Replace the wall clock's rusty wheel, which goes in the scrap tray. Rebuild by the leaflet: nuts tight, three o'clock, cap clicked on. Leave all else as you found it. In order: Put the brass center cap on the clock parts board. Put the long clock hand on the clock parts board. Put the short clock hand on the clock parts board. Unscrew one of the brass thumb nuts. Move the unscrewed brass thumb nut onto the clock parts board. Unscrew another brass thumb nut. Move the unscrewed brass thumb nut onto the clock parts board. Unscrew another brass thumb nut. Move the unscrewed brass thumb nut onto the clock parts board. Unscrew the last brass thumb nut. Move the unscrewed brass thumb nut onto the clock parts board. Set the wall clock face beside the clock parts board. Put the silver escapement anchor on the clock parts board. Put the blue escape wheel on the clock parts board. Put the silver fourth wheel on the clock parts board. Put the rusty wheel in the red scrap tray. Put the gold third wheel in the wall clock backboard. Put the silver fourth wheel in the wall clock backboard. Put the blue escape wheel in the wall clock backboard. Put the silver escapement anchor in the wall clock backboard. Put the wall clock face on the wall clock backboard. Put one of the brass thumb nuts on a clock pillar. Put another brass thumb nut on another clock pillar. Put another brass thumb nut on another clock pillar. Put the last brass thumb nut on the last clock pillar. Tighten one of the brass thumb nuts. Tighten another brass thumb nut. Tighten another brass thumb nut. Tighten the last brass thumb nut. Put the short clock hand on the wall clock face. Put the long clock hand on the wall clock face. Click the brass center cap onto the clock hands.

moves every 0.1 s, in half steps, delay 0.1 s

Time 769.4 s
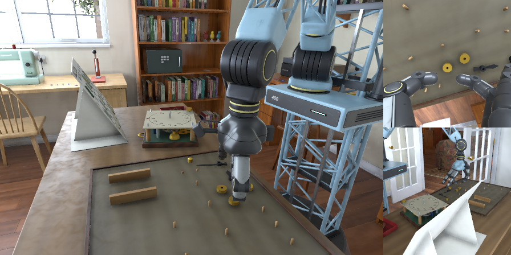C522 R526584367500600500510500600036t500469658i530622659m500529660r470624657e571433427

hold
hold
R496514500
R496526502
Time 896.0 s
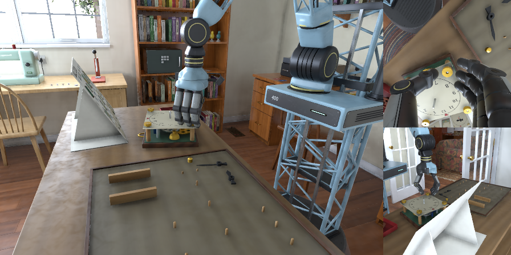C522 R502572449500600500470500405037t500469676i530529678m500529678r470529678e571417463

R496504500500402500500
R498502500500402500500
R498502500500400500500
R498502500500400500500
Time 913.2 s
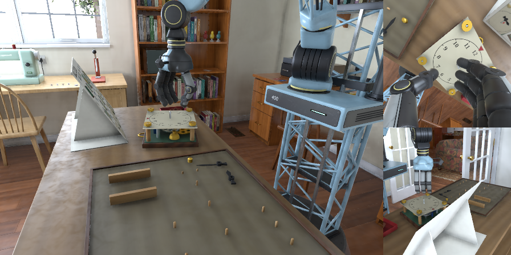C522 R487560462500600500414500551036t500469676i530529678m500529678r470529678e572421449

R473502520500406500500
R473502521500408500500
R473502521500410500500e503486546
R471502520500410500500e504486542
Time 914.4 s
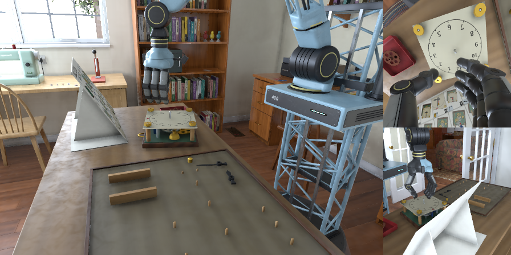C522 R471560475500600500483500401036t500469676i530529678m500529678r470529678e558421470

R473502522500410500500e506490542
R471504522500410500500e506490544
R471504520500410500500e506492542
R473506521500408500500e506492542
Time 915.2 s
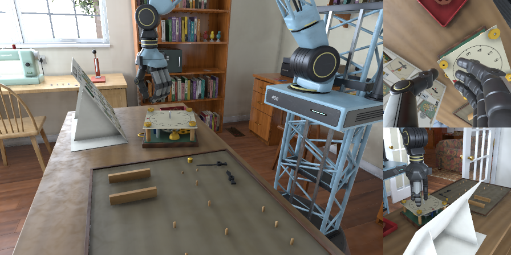C522 R460562484500600500592500462036t500469676i530529678m500529678r470529678e548426485

R496536502500488502500e507494510
hold
hold
hold
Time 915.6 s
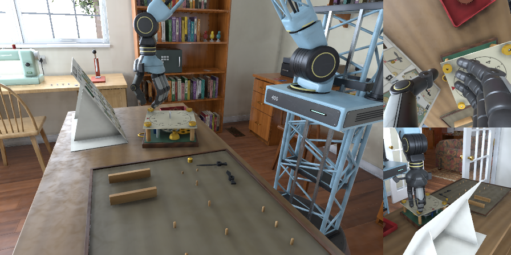C522 R460567485499600500596500471036t500469676i530529678m500529678r470529678e545427486

hold
R498516500
R498528500
R498536498
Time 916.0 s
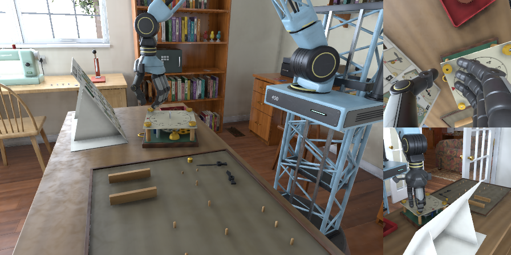C522 R460569485499600500596501470036t500469676i530529678m500529678r470529678e545427486

R496532498t500501500i500498500m500498500r500499500
R498520500t500505500i500494500m500495500r500495500
R498510500t500508500i500491500m500491500r500492500
Rt500510500i500495500m500495500r500490500
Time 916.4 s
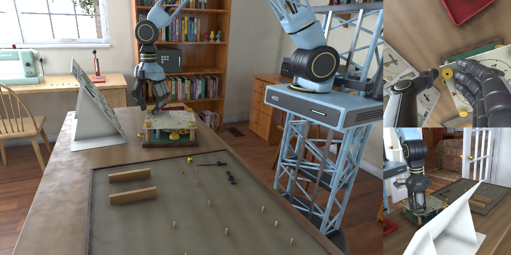C522 R460573485499600500596501470031t500471676i530526678m500526678r470527678e542429485

Rt500505500i500494500m500495500r500495500
Rt500505500m500500499r500496500
Rt500501499i500498499m500497499r500501499
Rt500504498i500499499m500496499r500499499
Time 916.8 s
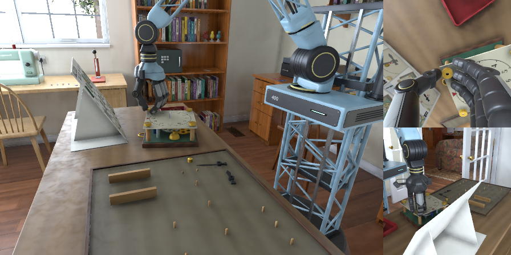C522 R460573485499600500596501470022t500477676i530519678m500523678r470520678e542429485

Rt500506497i500498498m500494498r500498499
R498504500500502498500m500495499
R498504500500504498500t500506498i500498500m500494499
R498502500500508500500
R498502498500516500500
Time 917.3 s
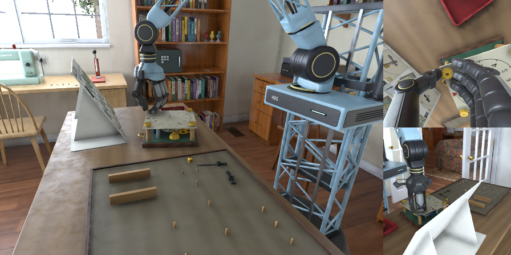C522 R460573485500600500595500468021t500478675i530517677m500522678r470518677e542430485

R498504498500532500500m500494498
R498504498500552500500t500506498r500499500
R498502498500576500500
R498504500500594500500
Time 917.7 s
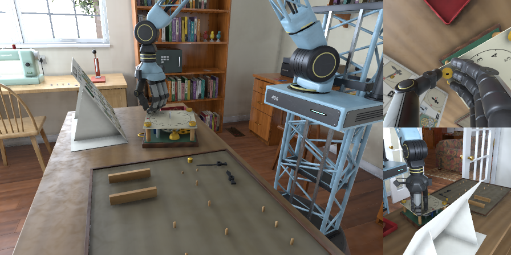C522 R460573485499600500583500444021t500478675i530517677m500522678r470517677e542430483

R498504500500604500500e524488461
R498502498500606500500
R498502498500606500500
R498504498500604498500
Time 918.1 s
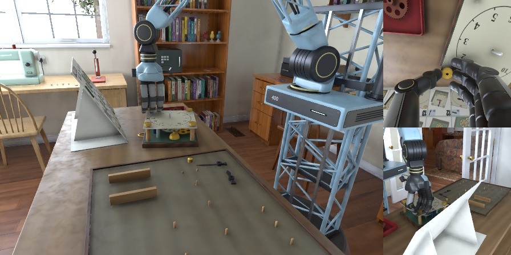C522 R460573485499600500526500403021t500477675i530517677m500522678r470517677e543430475

R498504498500604498500
R498504498500604500500e522494459
R498502498500606500500
R498502498500606500500
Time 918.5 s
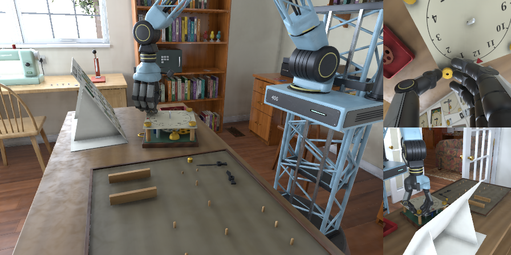C522 R460574485499600499454499411020t500478675i530517677m500522678r470517677e543432467

R496504498500606500500
R496504498500604500500e518498457
R496502498500604500500
R496502498500604498500
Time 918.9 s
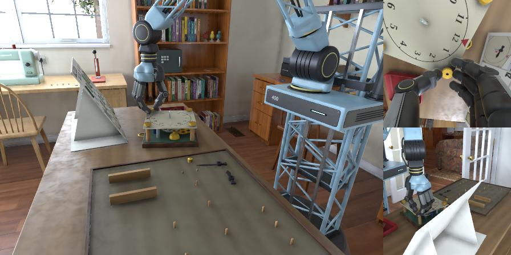C522 R460574485499600499406499465020t500477675i530517677m500522678r470517677e543435457

R496504498500606500500
R496504498500606500500m500494498e519508455
R496502498500604500500
R496504498500602500500
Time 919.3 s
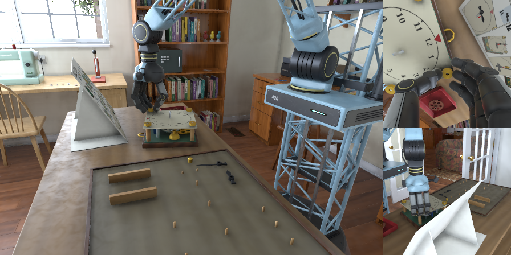C522 R460574485499600499407500537020t500478675i530517677m500522678r470517677e543439447

R496504500500600500500
R496504500500600500500e515516455
R496504500500600498500m500493498
R496504500500602498500
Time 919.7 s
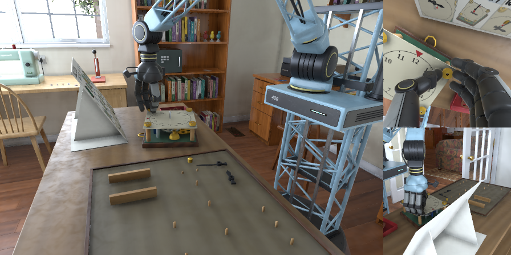C522 R460574485499600499454501589020t500478675i530517677m500522678r470517677e542445437

R496504500500602500500t500505499
R496502500502600500500e514520457
R498504500502598500500i500499500
R498504500500596500500
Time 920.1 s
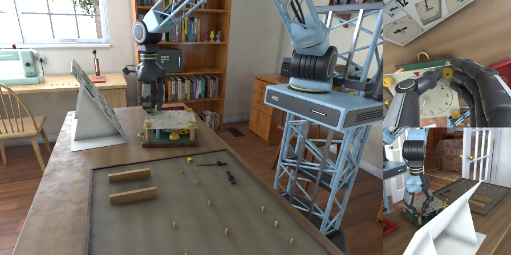C522 R460574485500600500522501597020t500478675i530517677m500522678r470517677e542453427

R498504502500596500500e510524465
R498504500500596498500
R496504500500586498500t500503499m500497499
R498504500500572500500t500500499m500501500e509514476
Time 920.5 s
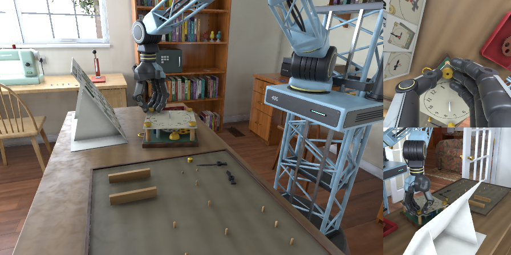C522 R460574485500600500578500562020t500478675i530516677m500522678r470517677e541462419

R498504500500546500500t500499500i500501500r500501500
R498504500500520500500i500502500m500501500
Rt500499500i500503500m500501500r500502500
R498502502500500500500t500498500i500503500m500502500r500503500
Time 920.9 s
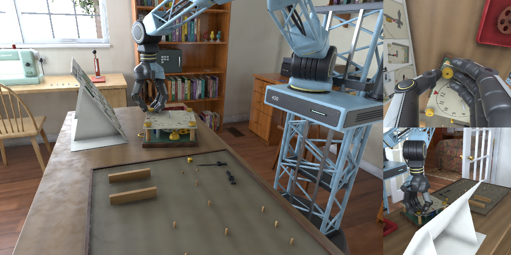C522 R460574485499600499592501538023t500477675i530517677m500524679r470518677e540466416

Rt500494500i500507500m500505500r500507500
Rt500491500i500510501m500506500r500509501
Rt500493500i500509501m500504499r500508501
Rt500496501
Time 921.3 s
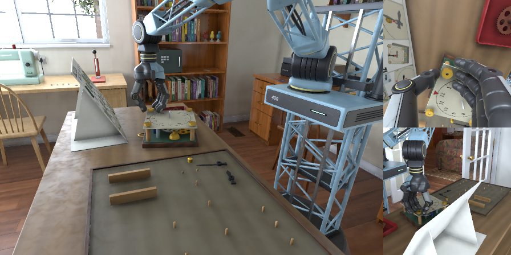C522 R460574485499600499592501538034t500471676i530525678m500529679r470525677e540466416

R496502498500494500500t500499500
R498500498500476500500r500502500
R498498500500454500500i500501500
R498498500500430500500e519452525
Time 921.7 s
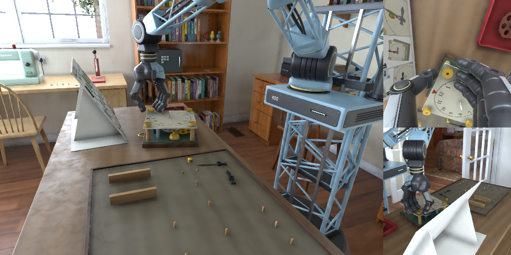C522 R460573485499600499588501548037t500469676i530528678m500529678r470528678e540465417

R496498500500414500500
R498500500502406500500
R498500500502402500500
R498502500500400500500e521440545
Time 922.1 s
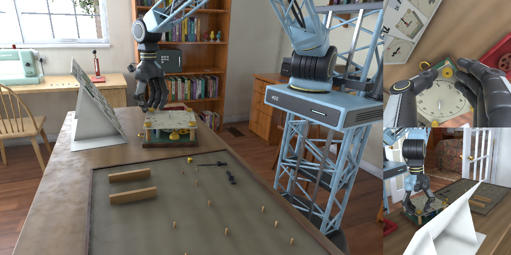C522 R460573485499600499545501589037t500469676i530529678m500529678r470529678e541458422

R496502498500400500500
R496502498500402500500
R498502500500402500500
R498502500500400500500e521446551
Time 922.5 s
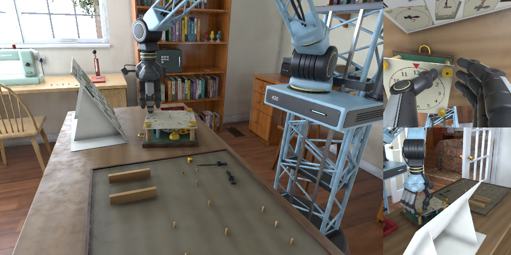C522 R460572485499600499477501597037t500469676i530529678m500529678r470529678e542450431

R498502500500400500500
R498502498502398500500
R496502500500398500500
R496502500500396500500e521454559
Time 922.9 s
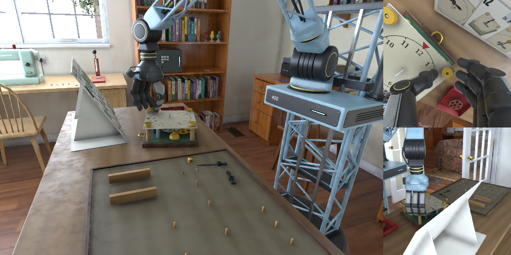C522 R460572485499600500419500559037t500469676i530529678m500529678r470529678e543443440

R498502500500396500500
R498504500500396500500
R498502500500398500500
R496504500500398500500e521462553
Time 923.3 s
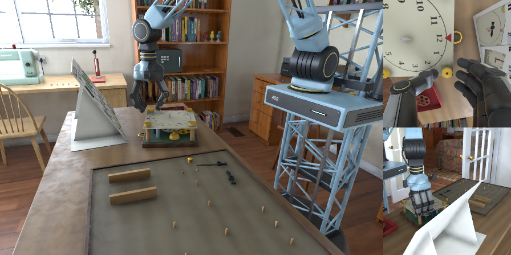C522 R460572485500600499401499490037t500469676i530529678m500529678r470529678e543437451

R498502498500396500500
R498502500500396500500
R496502502500396500500
R498502500500398500500
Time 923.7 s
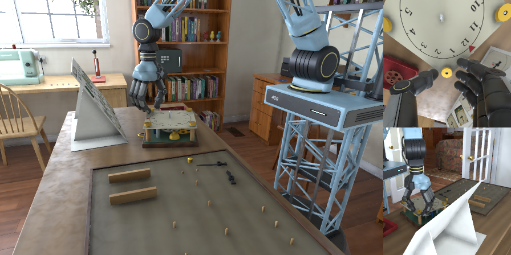C522 R460572485499600499432499426037t500469676i530529678m500529678r470529678e543433461

R498502498500398500500e521472547
R498502500500396500500
R498504500500396500500
R496504500500396500500
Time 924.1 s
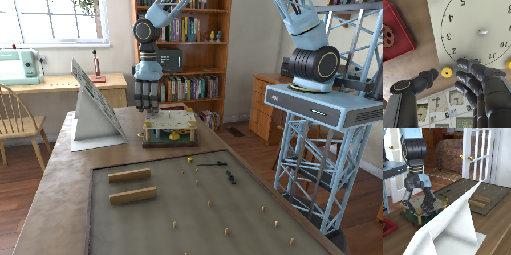C522 R460572485500600500499500400037t500469676i530529678m500529678r470529678e543431469

R498502500500396500500
R498504498500396500500e521478545
R498506500500400500500t500501500i500498500m500499500r500499500
R496508500500408500500t500505500i500494500m500495500r500495500
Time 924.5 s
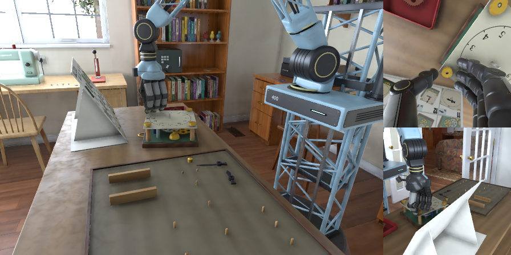C522 R460572485500600500566500425037t500469676i530529678m500529678r470529678e543430478

R496508500500420500500t500508500i500491500m500492500r500492500
R498508500500442500500t500510500i500495500m500490500r500490500
R498508498500462500500t500504500i500495500m500496500r500496500
R498506498500482500500t500504500i500496500m500501500r500496500
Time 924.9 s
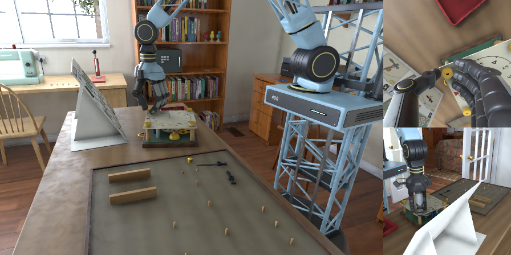C522 R460573485500600500594500466023t500476676i530522678m500523678r470521678e542429485

R498504500t500501500i500499500m500499500r500501500
Rt500504498i500499499m500497499r500499499
Rt500506498i500498499m500494499r500498499
hold
R498504498500504500500t500507498r500498500
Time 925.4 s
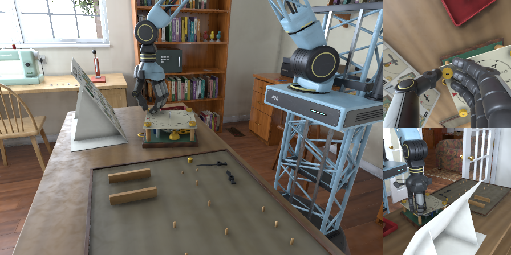C522 R460573485499600500596500471022t500477675i530519677m500523678r470519677e542429486

R498504500500510500500i500498500
R498504500500524500500m500494498r500499500
R498504500500542500500r500499500
R498504498500566500500m500493498
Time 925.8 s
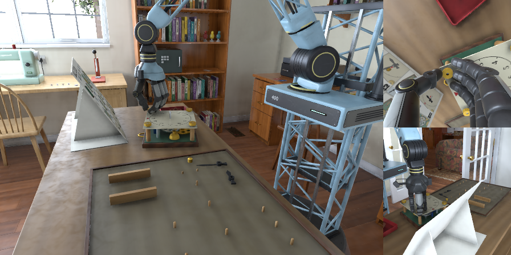C522 R459573485499600500592501460021t500478675i530517677m500523678r470518677e542429485

R498504498500586500500r500499500
R498504498500598500500
R498504498500602498500
R498502498500604498500
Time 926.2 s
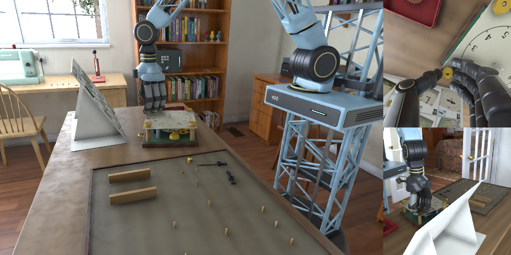C522 R459573485499600500553500415021t500478675i530516677m500522678r470517677e542430479

R498504498500606500500t500507498i500499500
R498504498500606500500e524490461
R498504498500606500500
R498504498500606500500
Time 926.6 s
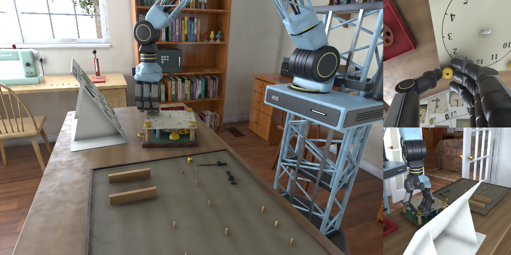C522 R460574485500600499482499402021t500478675i530516677m500522678r470517677e542431471

R498502498500606500500
R496504498500606500500e520496459
R496504498500606500500r500499500
R496504496500604500500m500493498
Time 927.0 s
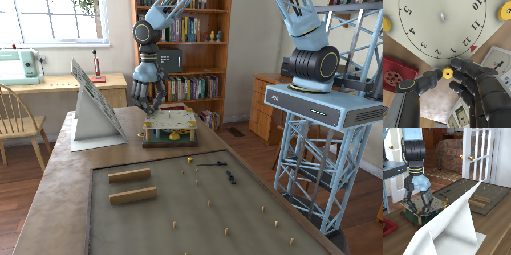C522 R460574485500600500420499440021t500478675i530515677m500522678r470517677e543433462

R496504498500604500500
R494504498500606500500e519504455
R494504498500606500500
R494504498500604500500
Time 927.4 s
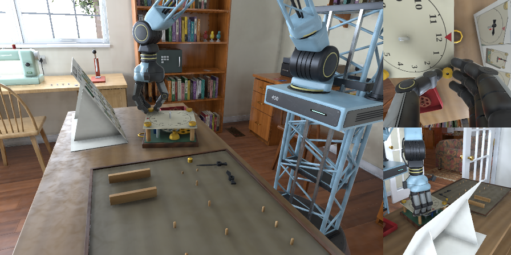C522 R460574485500600499400500510020t500478676i530515677m500522678r470516677e543437452

R494504498500604500500
R494504500500602500500e517512455
R494504500500602500500
R496504500500600500500
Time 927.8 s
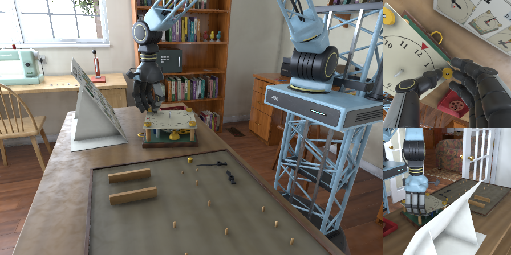C522 R460574485500600499432501573020t500478676i530515677m500522678r470516677e542442442

R496504500500600500500
R496504500502602500500e513520453
R496504502502602500500
R496504500500600500500
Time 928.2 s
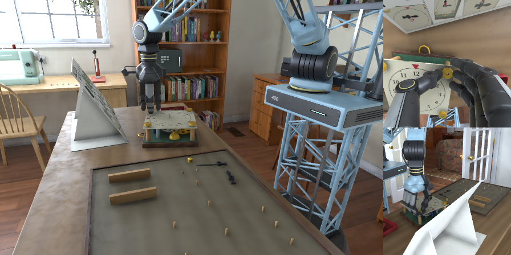C522 R460574485500600499496501600020t500478675i530515677m500522678r470516677e542449432

R496504502500598500500e510522463
R496504502500596498500
R496504500500596498500e508526462
R498504502500592500500t500504499m500495499
